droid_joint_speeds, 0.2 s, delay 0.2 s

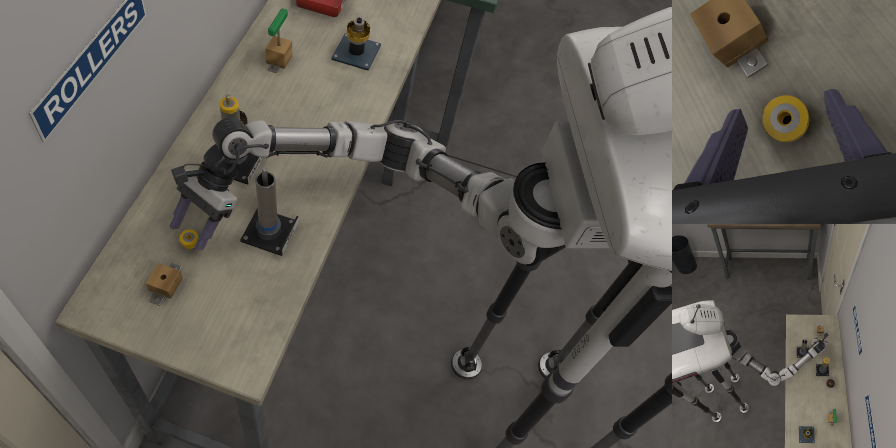R joints 59 70 -68 83 -93 73 -31, 882 -107 33, 43 48 -76, 73 -68 -2, 64. Torso joints 588. Base. Camera 653 649 1224, -5 -55 -84, -100 3 4

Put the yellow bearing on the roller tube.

[0.00, 0.00, 0.00, -0.01, 0.00, 0.00, -0.01, 0.87, 0.000, 0.000, 0.000, 0.00]
